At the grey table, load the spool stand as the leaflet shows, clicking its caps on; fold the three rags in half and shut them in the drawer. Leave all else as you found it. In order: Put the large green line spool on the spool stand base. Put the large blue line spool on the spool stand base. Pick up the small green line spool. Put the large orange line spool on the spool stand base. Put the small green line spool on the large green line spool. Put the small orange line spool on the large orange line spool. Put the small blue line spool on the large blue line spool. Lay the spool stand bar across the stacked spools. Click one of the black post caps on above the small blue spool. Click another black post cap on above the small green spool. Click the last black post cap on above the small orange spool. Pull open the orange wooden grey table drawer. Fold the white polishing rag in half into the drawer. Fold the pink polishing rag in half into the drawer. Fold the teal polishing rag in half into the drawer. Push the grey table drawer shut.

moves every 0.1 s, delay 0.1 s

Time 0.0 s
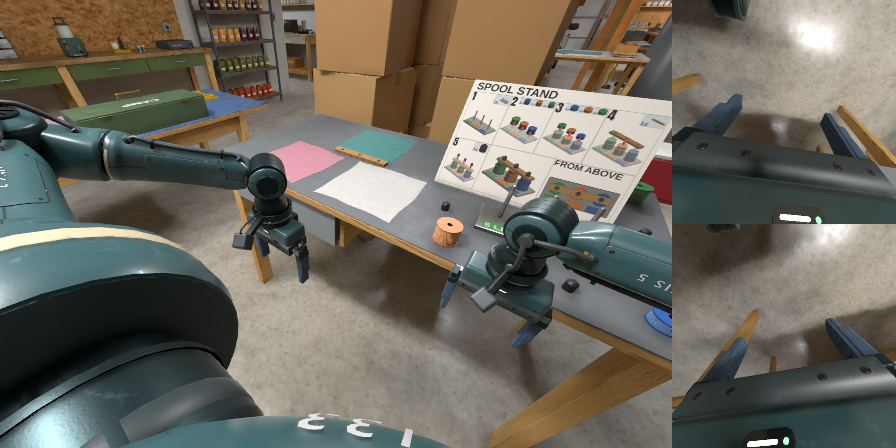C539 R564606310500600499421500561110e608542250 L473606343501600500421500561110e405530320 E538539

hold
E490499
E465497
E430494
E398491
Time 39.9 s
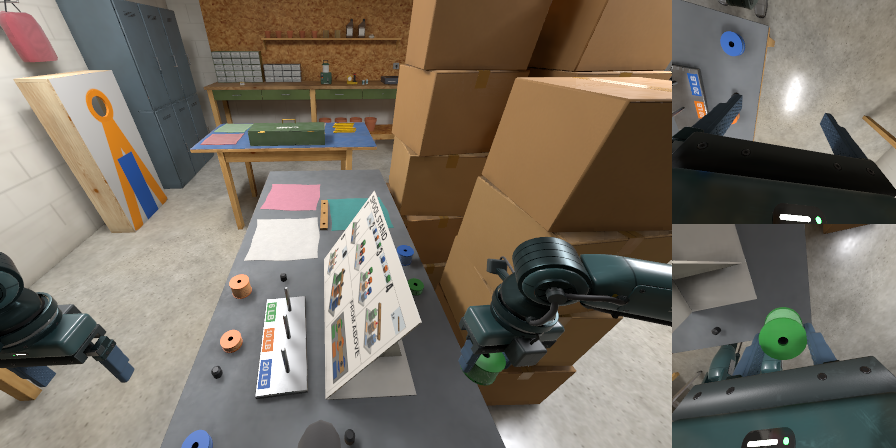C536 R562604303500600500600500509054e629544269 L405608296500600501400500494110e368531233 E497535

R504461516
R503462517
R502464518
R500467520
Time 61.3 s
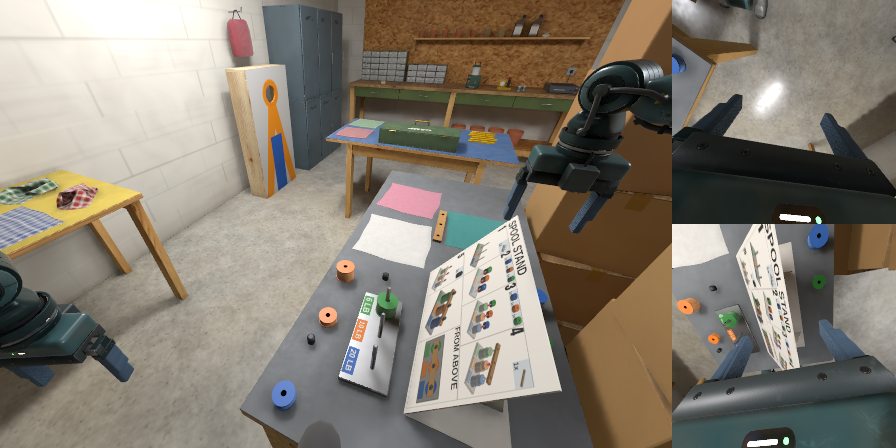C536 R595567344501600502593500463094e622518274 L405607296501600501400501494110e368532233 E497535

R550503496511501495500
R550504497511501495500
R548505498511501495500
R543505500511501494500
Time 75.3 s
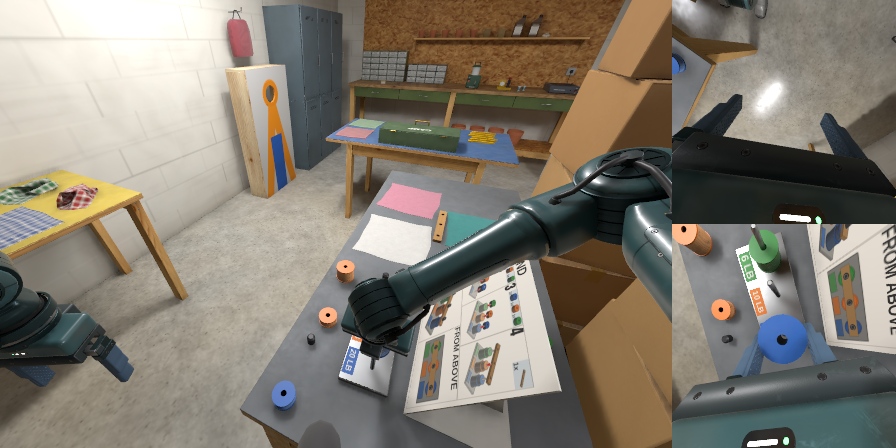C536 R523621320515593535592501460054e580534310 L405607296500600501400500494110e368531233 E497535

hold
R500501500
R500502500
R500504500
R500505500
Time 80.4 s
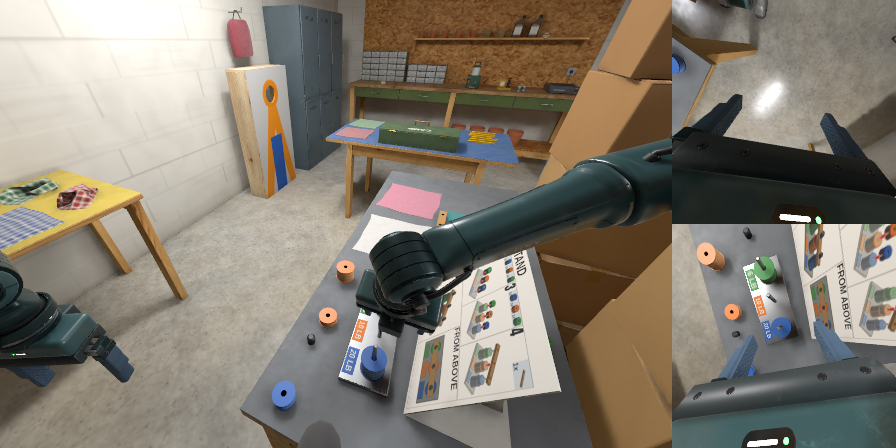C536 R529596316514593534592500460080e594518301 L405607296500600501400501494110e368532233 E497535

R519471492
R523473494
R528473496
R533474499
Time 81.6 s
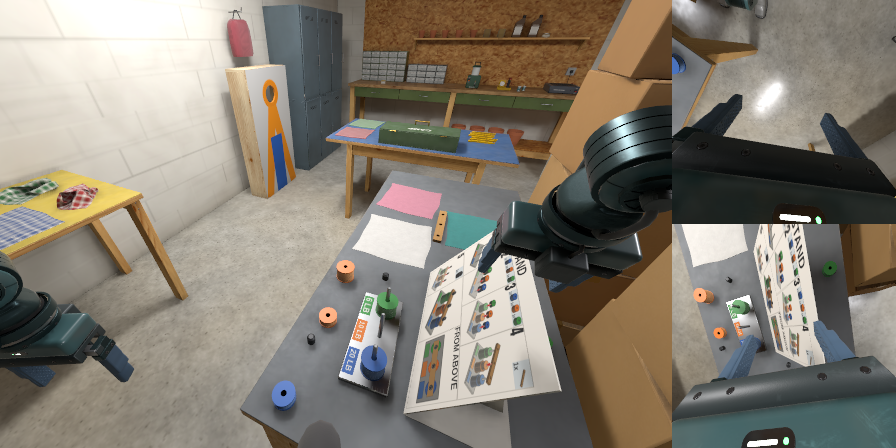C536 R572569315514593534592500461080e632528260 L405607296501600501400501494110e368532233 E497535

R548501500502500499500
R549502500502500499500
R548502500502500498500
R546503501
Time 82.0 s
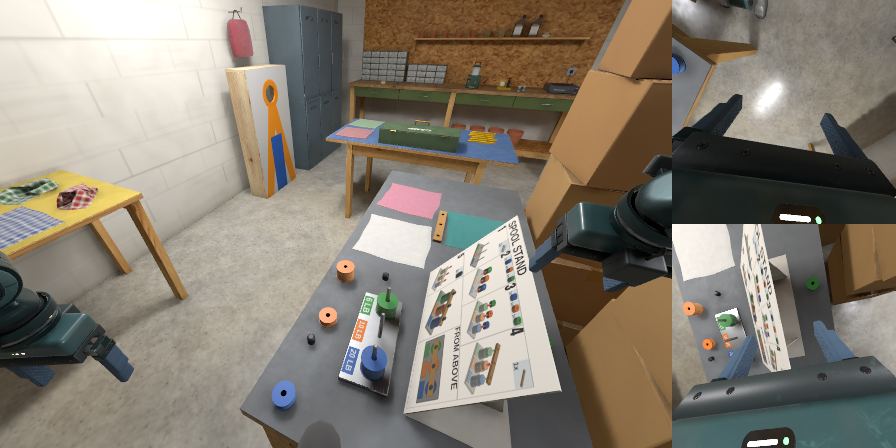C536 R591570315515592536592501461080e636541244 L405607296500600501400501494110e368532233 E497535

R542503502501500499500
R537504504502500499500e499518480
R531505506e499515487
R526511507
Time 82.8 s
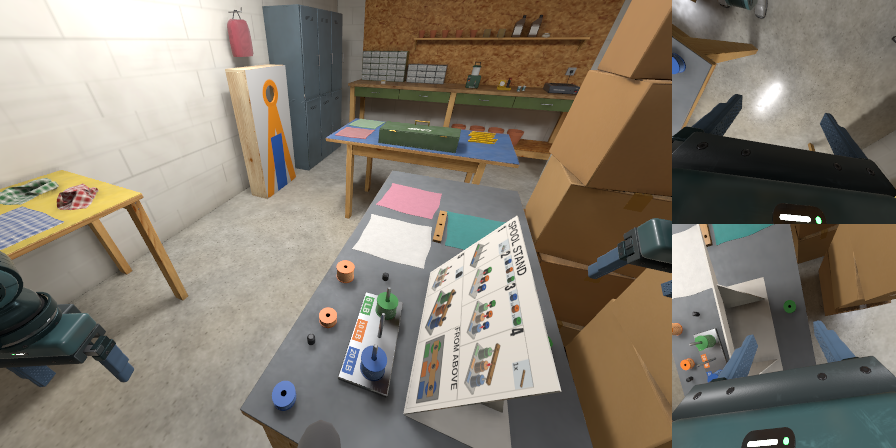C536 R617580319516591538592500461080e636552231 L405607296500600501400500494110e368532233 E497535

R514540508
R512541508e500501497
R509538509e500501502
R507535509500500499500e501497506
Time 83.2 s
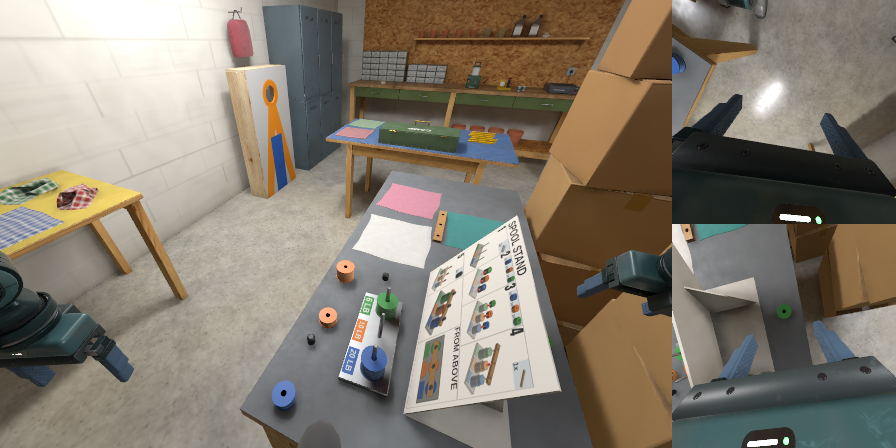C536 R623596322516591538592500461080e636552230 L405607296500600501400500494110e368532233 E497535

R505531510e502490509
R505531509e502488511
R505529509e502488513
R504528509e501490515
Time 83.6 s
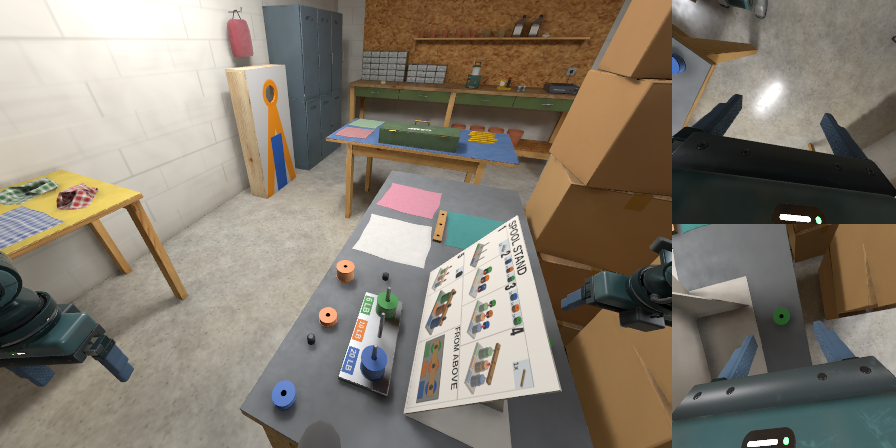C536 R625610326517591538592499461080e637547235 L405607296500600501400501494110e368532233 E497535

R502528509e501492517
R501526509
R501526507
R501524508
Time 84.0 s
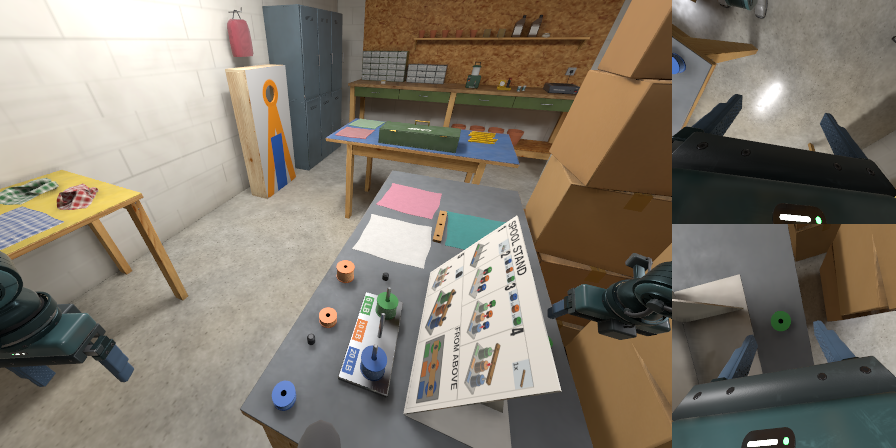C536 R626620329517591538592499460080e637545240 L405607296500600501400500494110e368532233 E497535

R500523507
R500514505
hold
hold
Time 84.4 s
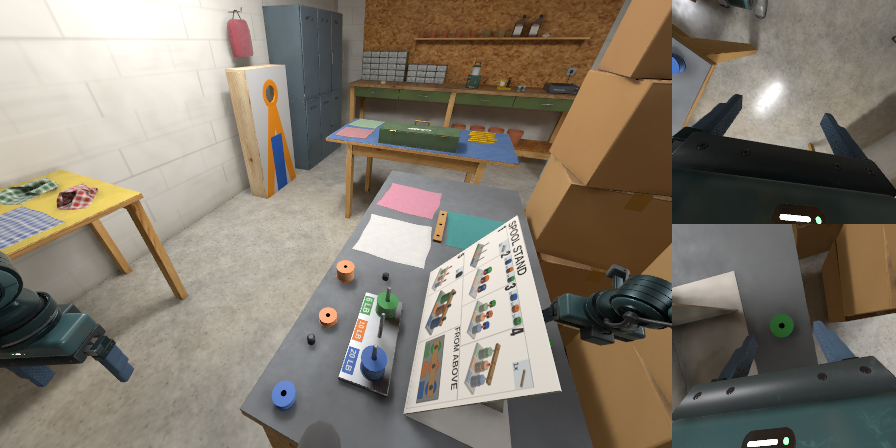C536 R627629332517591538592499460080e636544247 L405607296500600501400500494110e368532233 E497535

hold
R500505502
R499511504
R499517505
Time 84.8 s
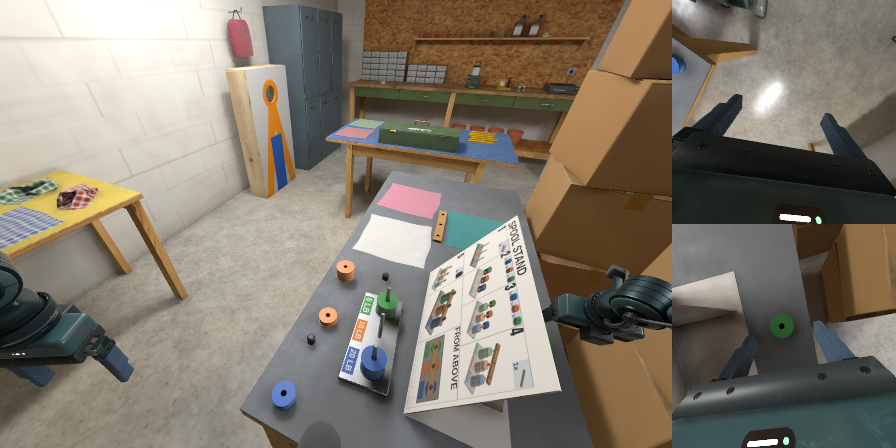C536 R627630333517591538592500460080e636544248 L405607296500600501400500494110e368532233 E497535

R499518505501500500497e497503512
R500519504e498506511 Le500500501
R499520504e497506510
R500521504
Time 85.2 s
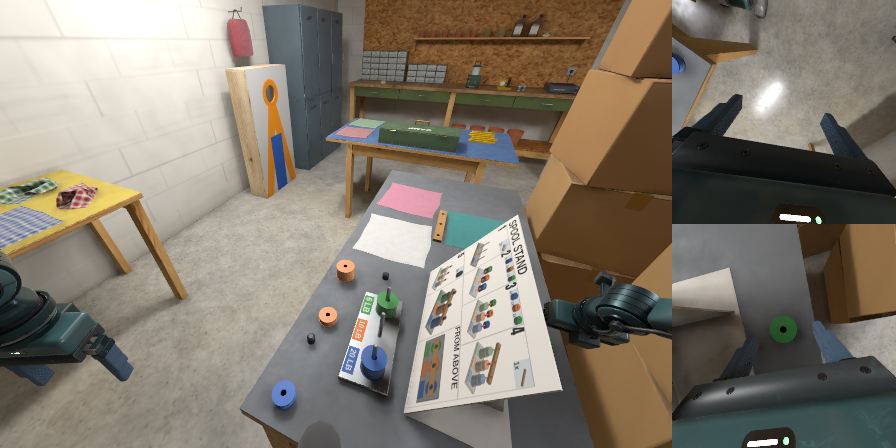C536 R626638335517591539592500460077e634545255 L405607296500600501400500494110e368531233 E497535

R499521504
R500520503
R500519501500500501496
R500517501
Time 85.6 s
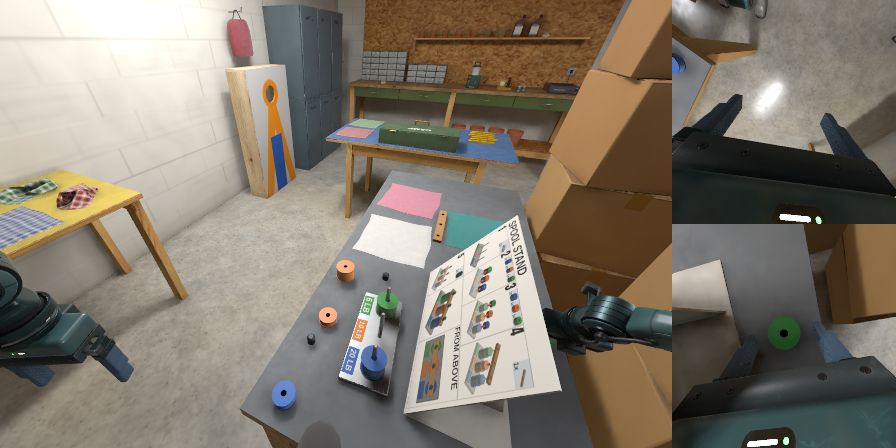C536 R626646336517591539592500460076e633548260 L405607296500600501400500494110e368532233 E497535

R500515500
hold
R500503500
hold
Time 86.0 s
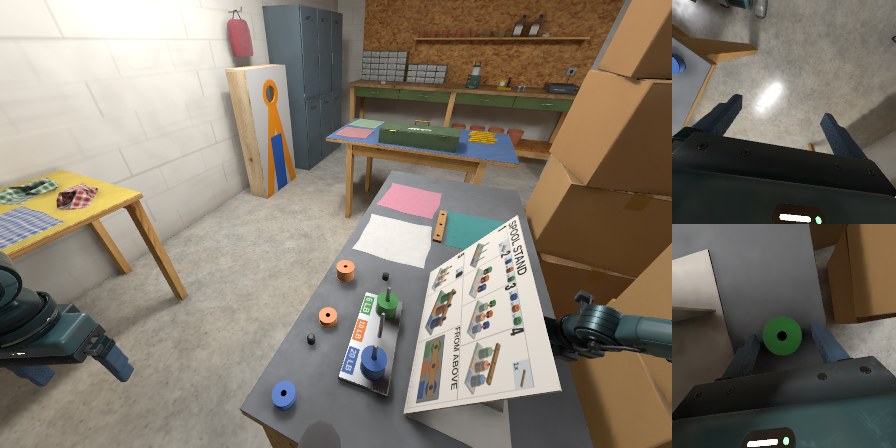C536 R626651336516591539592500460073e632549262 L405607296500600501400500494110e368532233 E497535

R500500500500500500496
R500500500
R500500500500500500496
hold
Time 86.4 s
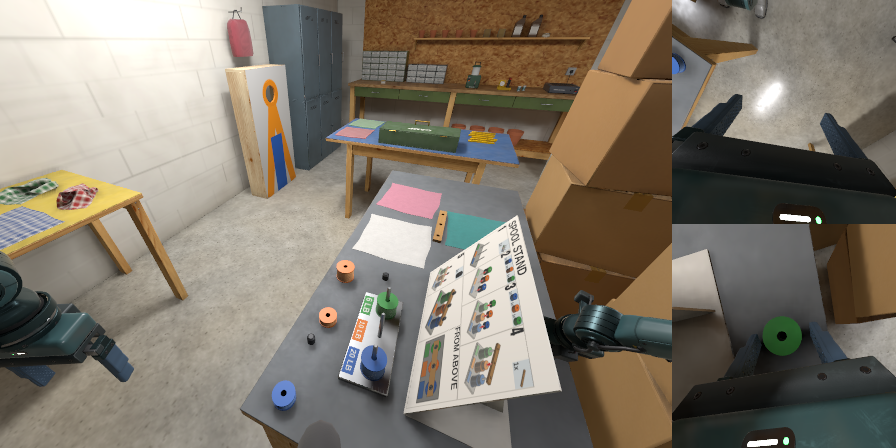C536 R626651336516591539592501460069e632549263 L405607296500600501400500494110e368532233 E497535

R500500500500500500496
hold
R500500500500500500496
hold
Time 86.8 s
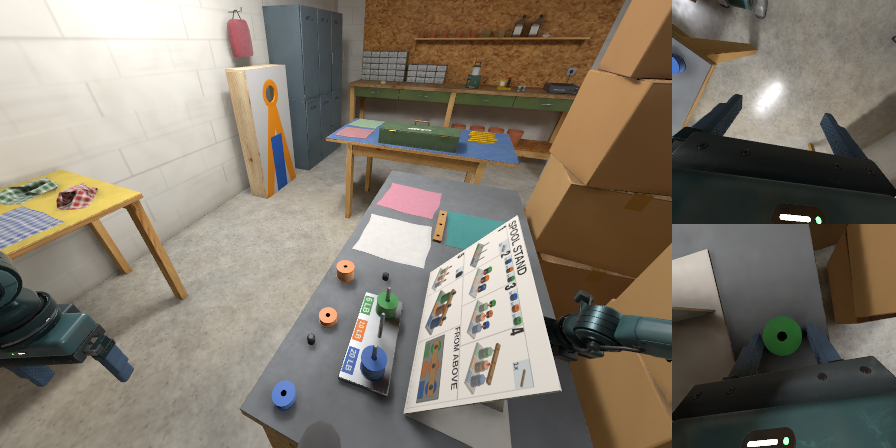C536 R626651336516591539592501460057e632549263 L405607296500600501400500494110e368532233 E497535

R500500500500500500496
hold
R500500500500500500496
hold
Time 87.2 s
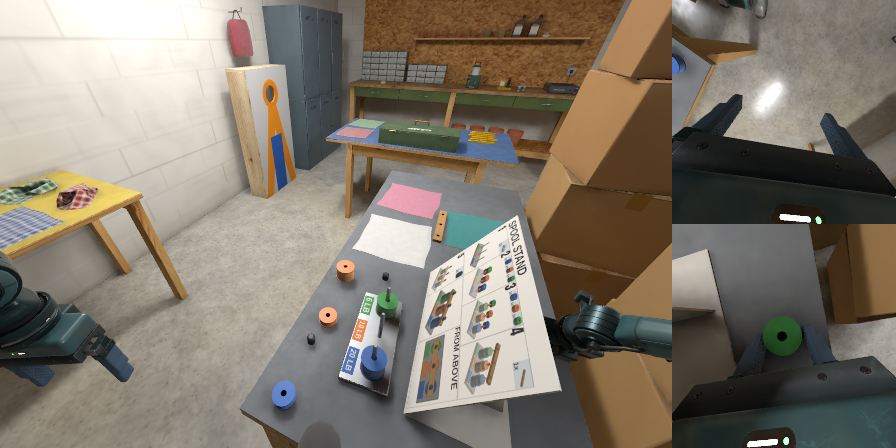C536 R626651336516591539592501460053e632549263 L405607296500600501400500494110e368532233 E497535

R500500500500500500496
hold
R500500500500500500496
hold
R500500500500500500496
hold
R500500500500500500505
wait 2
R500490498
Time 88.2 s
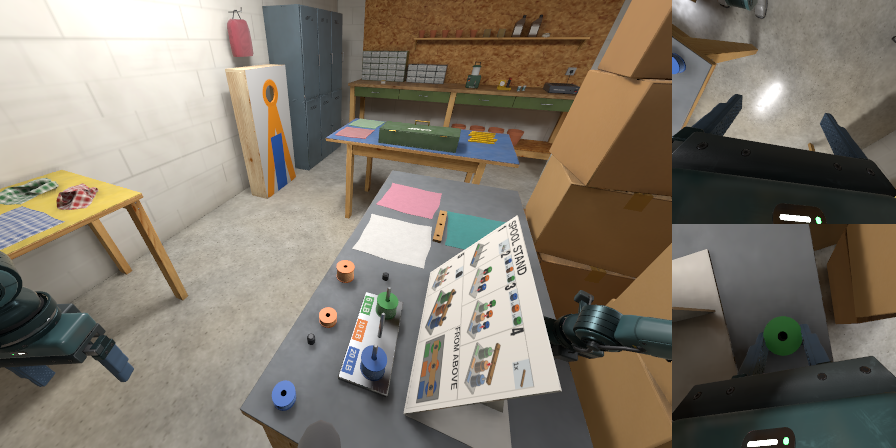C536 R626651336516591539592501460045e632549263 L405607296500600501400500494110e368532233 E497535

R501479496
R501472494
R501471494
R501470493500500499500
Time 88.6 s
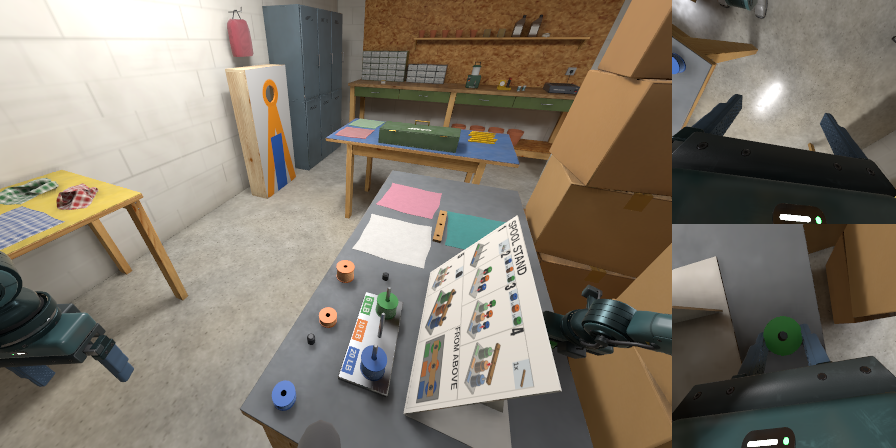C536 R626644335516591539592501460045e634547257 L405607296500600501400500494110e368532233 E497535

R500469492
R499467491
R499465491
R499463490
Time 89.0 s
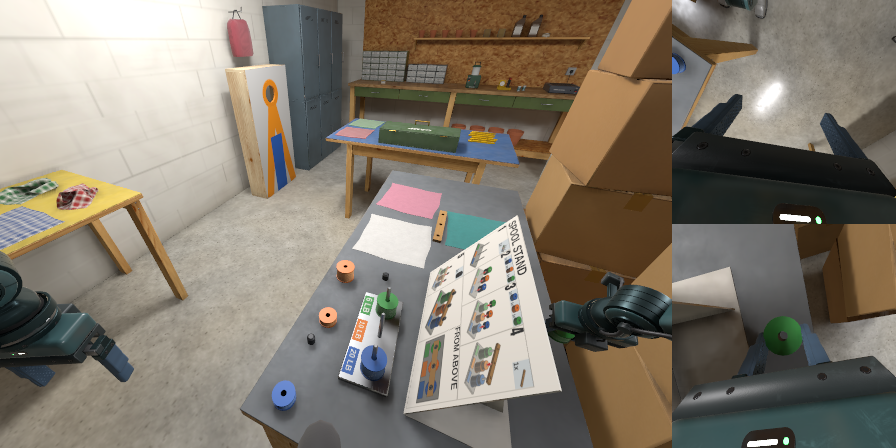C536 R626631332517590539592500460045e636545247 L405607296500600501400500494110e368532233 E497535

R498460489
R496458487
R496456486
R496456485e498504476
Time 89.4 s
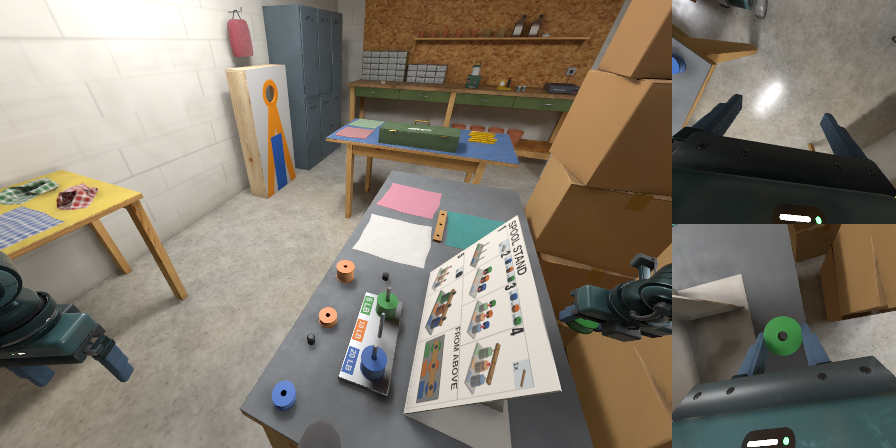C536 R625615327517590539592500460045e637544236 L405607296500600501400500494110e368532233 E497535

R495457485e498507480
R494459485
R495463486
R495467488500499500500
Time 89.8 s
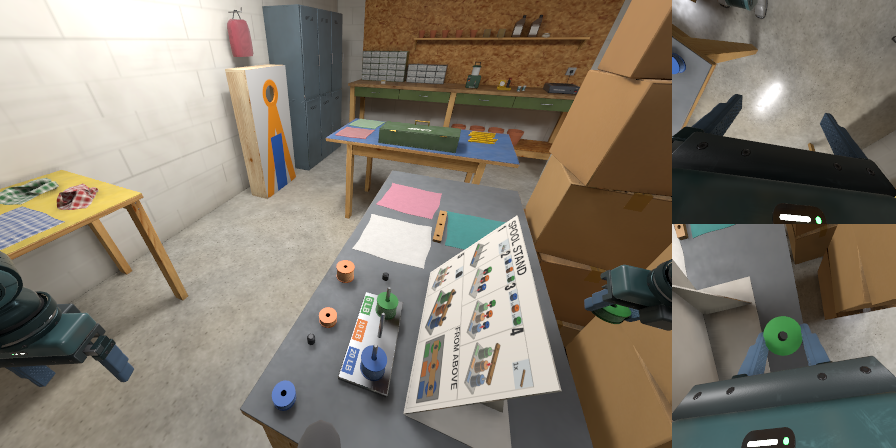C536 R623595320517590539592500461045e636546226 L405607296500600501400500494110e368532233 E497535

R494472490500498500500
R490476493500494500500
R485479497500490500500
R478481501500488500500
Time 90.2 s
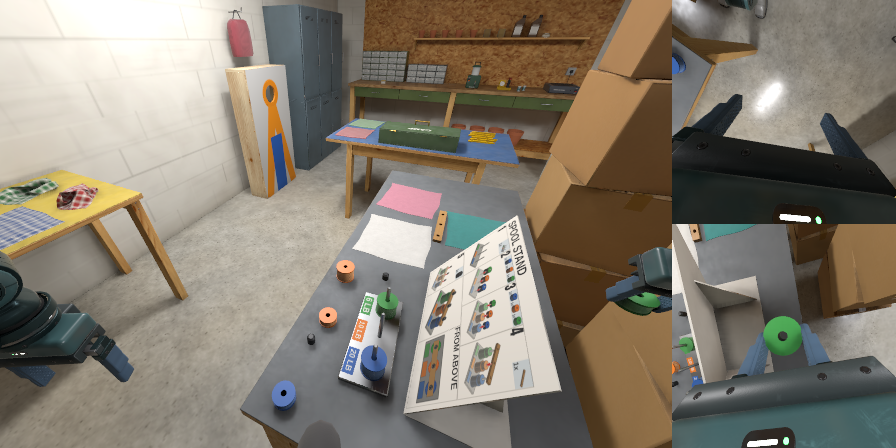C536 R619584316514590540594500466045e636546224 L405607296500600501400500494110e368532233 E497535

R472483505500488500500
R466484509500489500500
R464485511500489500500
R461488512500489500500
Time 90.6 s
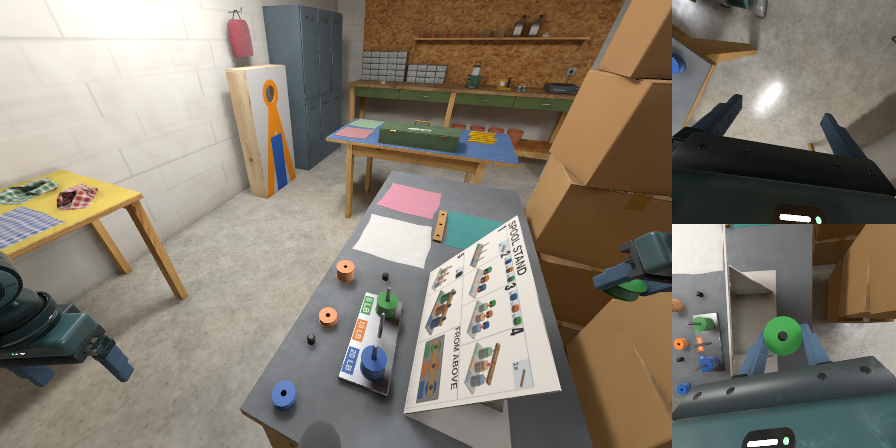C536 R607576318508590542598500482045e637544231 L405607296500600501400500494110e368532233 E497535

R461490513500490500500
R461492514500491500500
R462494515500491500500
R463496514500491501500
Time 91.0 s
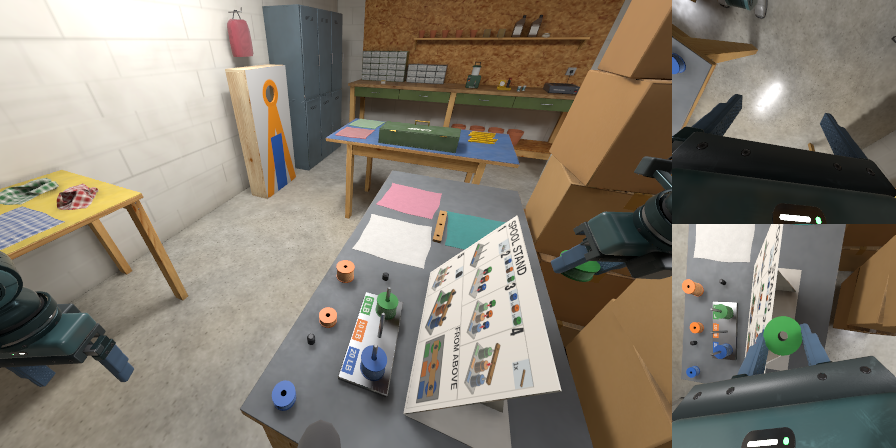C536 R593573323503590543600499495045e636541242 L405607296500600501400500494110e368532233 E497535

R467497513500492501500
R480498508
R493499503500498500500
R500500500
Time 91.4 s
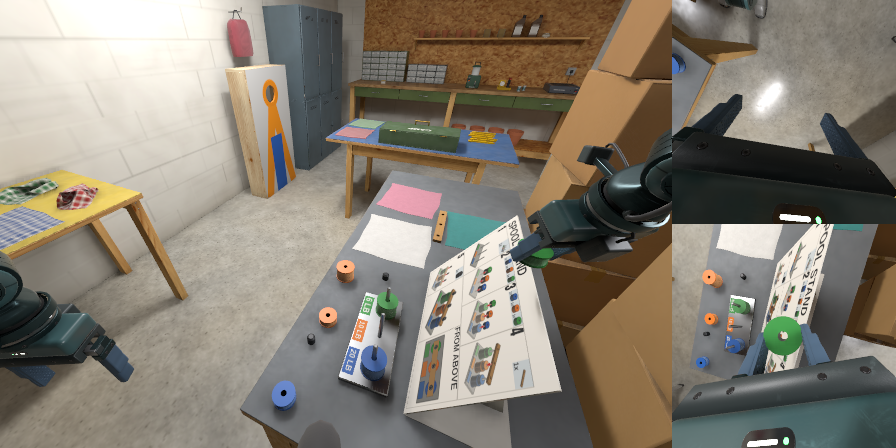C536 R580571328498591542600500505045e635539254 L405607296500600501400500494110e368531233 E497535

hold
hold
hold
B497500500
B487500500
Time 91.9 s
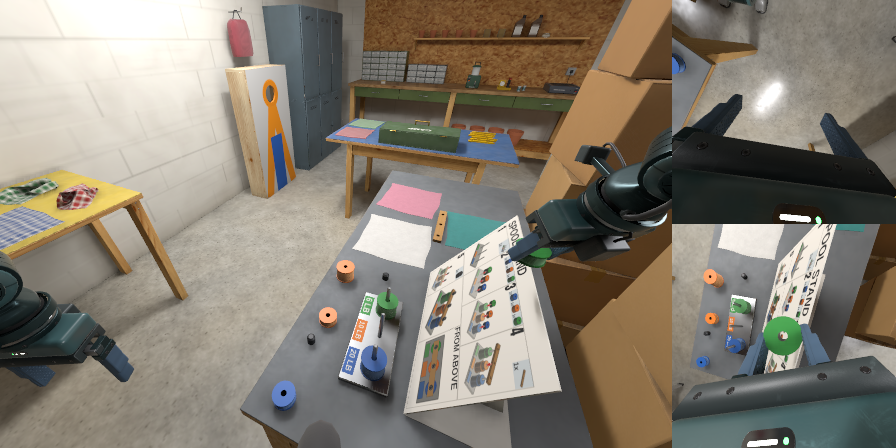C536 R580572328498591542600500506045e635539254 L405607296500600501400500494110e368532233 E497535

B473500500
B459500500
B447500500
B440500500
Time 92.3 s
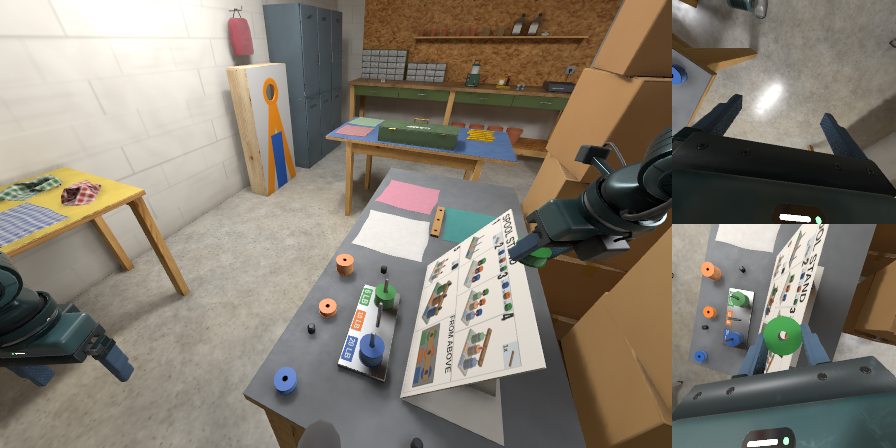C536 R580572328498591542600500506045e635539250 L405607296500600501400500494110e368531230 E497535

B437500500
B437500500
B440500500
B447500500
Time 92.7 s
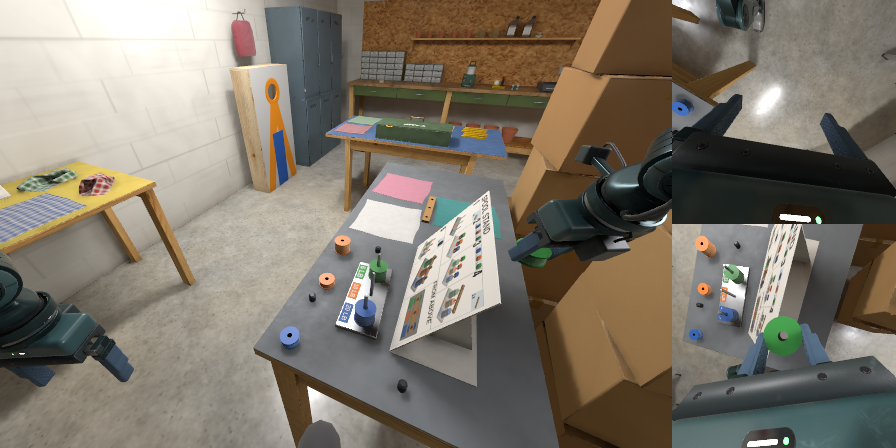C536 R580571328498591542600500506045e635539254 L405607296500600501400500494110e368532233 E497535

B458500500
B471500500
B486500500
hold
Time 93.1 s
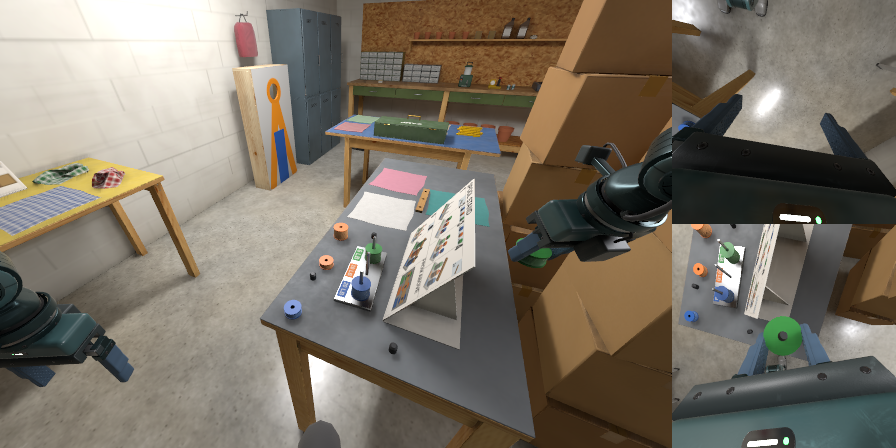C535 R580571328498590543600500506045e635539254 L405607296500600501400500494110e368532234 E497535

B501501499
B501503497
B500504496
B500505495
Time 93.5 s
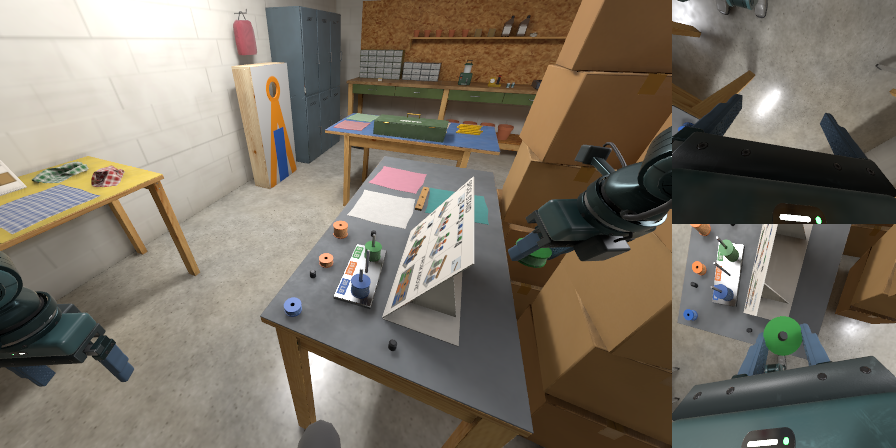C536 R580572328498591542600500506045e634539253 L405607296500600501400500494110e368532233 E497535

B500506494
B500508493
B500509492
B500511490
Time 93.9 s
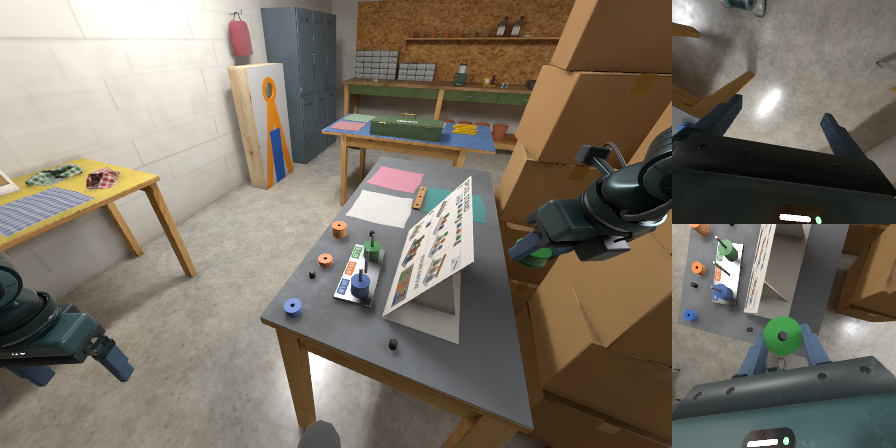C536 R580572328498591542600500506045e634539253 L405607296500600501400500494110e367532233 E497535

B501512489
B501513488
B501513487
B501515485
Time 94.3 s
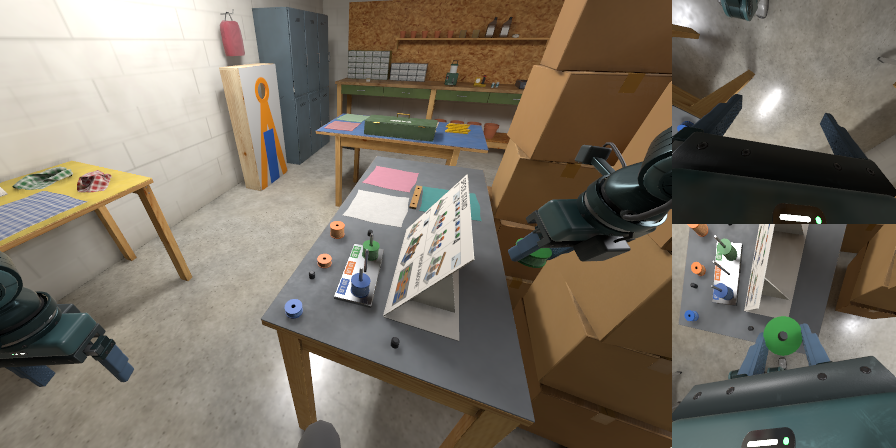C536 R580572328498591542600500506045e635539253 L405607296500600501400500494110e368532233 E497535

B501516484
B501518483
B501519483
B502520482
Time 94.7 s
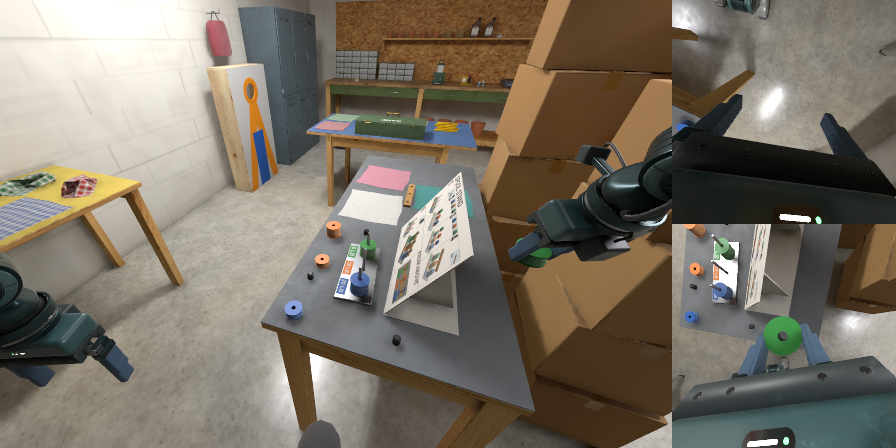C536 R580572328498591542600500506045e635539253 L405607296500600501400500494110e368532233 E497535

B502520480
B502522479
B501523478
B502524477
